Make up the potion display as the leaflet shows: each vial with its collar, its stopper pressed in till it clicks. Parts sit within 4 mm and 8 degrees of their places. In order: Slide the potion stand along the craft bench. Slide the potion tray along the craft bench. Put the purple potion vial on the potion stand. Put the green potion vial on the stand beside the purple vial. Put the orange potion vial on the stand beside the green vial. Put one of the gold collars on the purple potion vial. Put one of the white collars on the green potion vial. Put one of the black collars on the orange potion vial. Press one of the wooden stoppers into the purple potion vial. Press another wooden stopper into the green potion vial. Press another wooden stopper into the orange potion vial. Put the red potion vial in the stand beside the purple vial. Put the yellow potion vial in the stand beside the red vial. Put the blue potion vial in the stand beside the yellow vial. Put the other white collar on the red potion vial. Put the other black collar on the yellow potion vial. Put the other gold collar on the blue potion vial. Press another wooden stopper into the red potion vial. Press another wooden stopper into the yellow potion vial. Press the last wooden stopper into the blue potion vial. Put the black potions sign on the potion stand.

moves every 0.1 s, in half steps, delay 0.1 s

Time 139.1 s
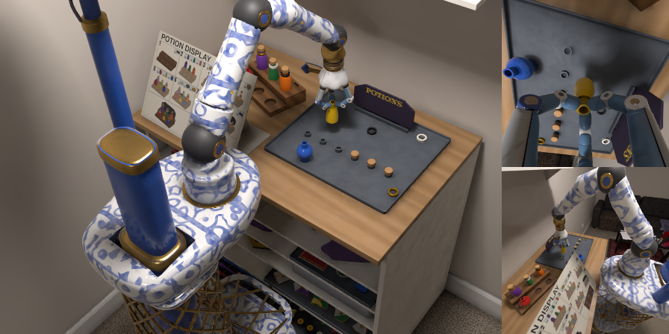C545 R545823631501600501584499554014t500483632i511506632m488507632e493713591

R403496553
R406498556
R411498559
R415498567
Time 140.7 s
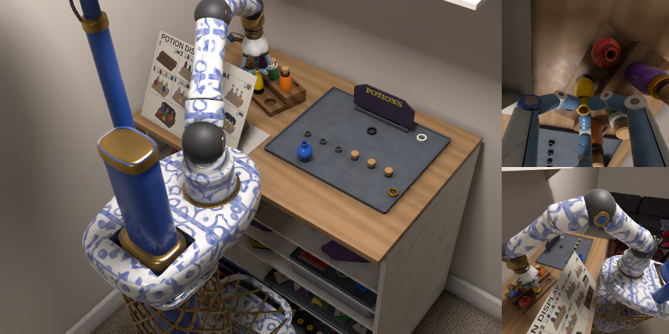C545 R490830684501600499585500553013t500483632i511506632m488507632e466727616

hold
R501500498
R501504498
R502508501
R502510501
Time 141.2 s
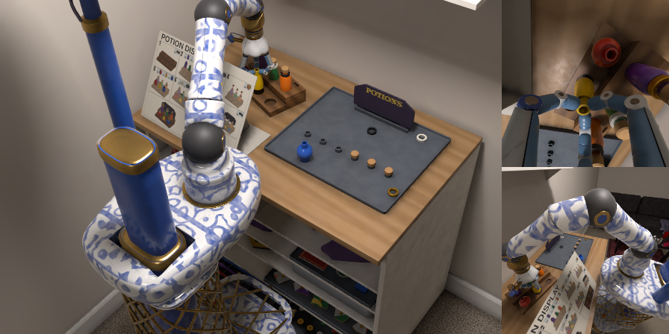C545 R490830684500600500585500553013t500483632i511506632m488507632e466727616

R502510501502498501500
R501512498
R501512498
R500510500
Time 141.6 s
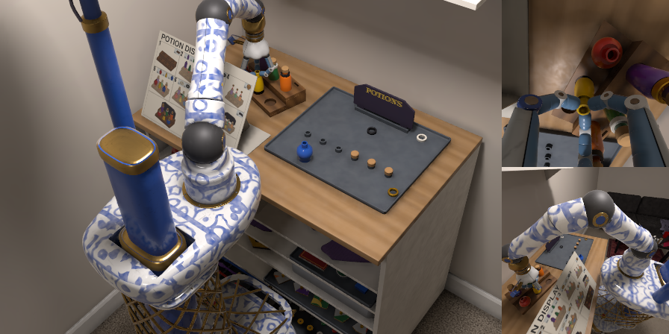C545 R490832684500600500584500554013t500483632i511506632m488507632e467728617

R500510500
R500510500
R500510500m510492492
R500510500
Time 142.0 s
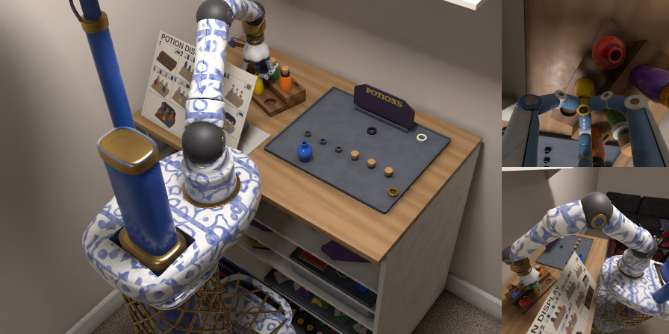C545 R490835684500600500584500554013t500483632i511506632m488507632e467729618

R500510500
R500510500
R500510500
hold
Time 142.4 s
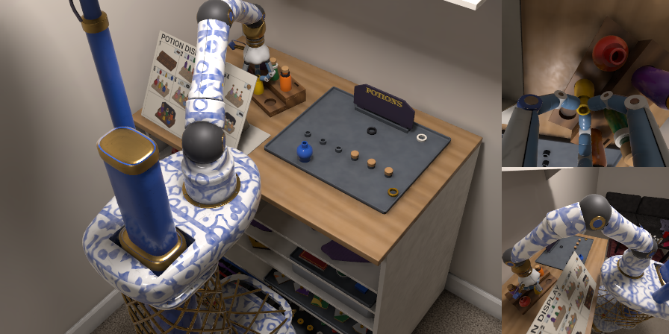C545 R490837684500600500584500554013t500483632i511506632m488506632e467731618

R501498498
hold
hold
hold
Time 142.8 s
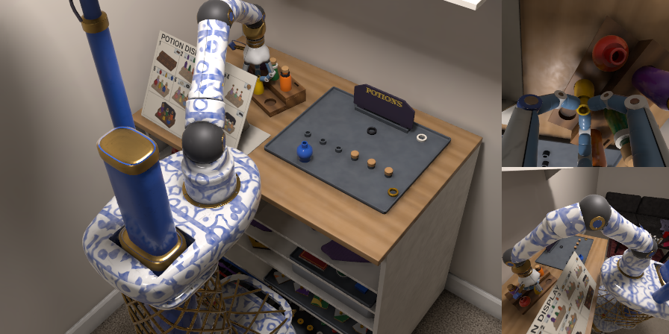C545 R490837684500600500584500554014t500483632i511506632m488506632e467731618

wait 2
Rt500505498i495497497m506495495
R500496500t500501500i499499500m501499500
Rt500499500i501500500m499500500
R500496500t500498500i501501500m499501500
R500496500t500498499i502501499m498501499
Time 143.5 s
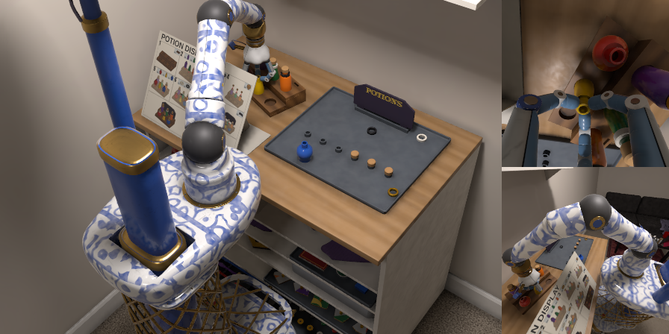C545 R490837684500600500584500554016t500481633i513506633m486507633e467730618

R500494500t500498499i502501499m498501499
R501484498t500493500i508505500m493504500
R502472494i509506500m492505500
R513458478i507505501
